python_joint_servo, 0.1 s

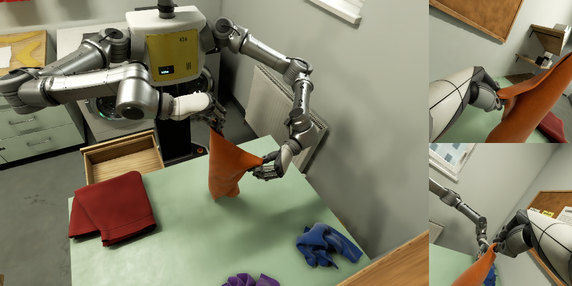R joints 80 63 -56 111 118 -32 -16, 626 -17 1284, 12 55 -82, 21 80 56, 0, tips 17 41 135, 25 54 136, 8 55 135, -11 51 131. L joints 56 55 -51 89 129 -39 9, 691 107 1072, -33 -81 -48, -90 43 -10, 0, tips 19 -50 133, 27 -59 137, 5 -41 130, -11 -51 132. Torso joints 786. Base. Camera 1065 -231 1748, -59 29 -75, 39 92 5
right.servo_j([1.405, 1.093, -0.977, 1.945, 2.052, -0.554, -0.275])
right.gripper.move(0.000)
right.move_thumb(0.017, 0.041, 0.135)
right.move_index(0.025, 0.054, 0.136)
right.move_middle(0.008, 0.055, 0.135)
right.move_ring(-0.011, 0.051, 0.131)
left.servo_j([0.973, 0.954, -0.887, 1.550, 2.257, -0.678, 0.148])
left.gripper.move(0.000)
left.move_thumb(0.019, -0.050, 0.133)
left.move_index(0.027, -0.059, 0.137)
left.move_middle(0.005, -0.041, 0.130)
left.move_ring(-0.011, -0.051, 0.132)
torso.move(0.786)
base.move(0.000, 0.000, 0.000)

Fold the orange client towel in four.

right.servo_j([1.494, 1.166, -1.153, 2.040, 1.831, -0.392, 0.006])
right.move_thumb(0.024, 0.086, 0.110)
right.move_index(0.018, 0.028, 0.123)
right.move_middle(0.005, 0.042, 0.128)
left.servo_j([1.005, 1.045, -0.926, 1.644, 2.200, -0.613, 0.202])
left.move_thumb(0.024, -0.088, 0.110)
left.move_index(0.018, -0.029, 0.122)
left.move_middle(0.005, -0.039, 0.128)
left.move_ring(-0.011, -0.052, 0.132)
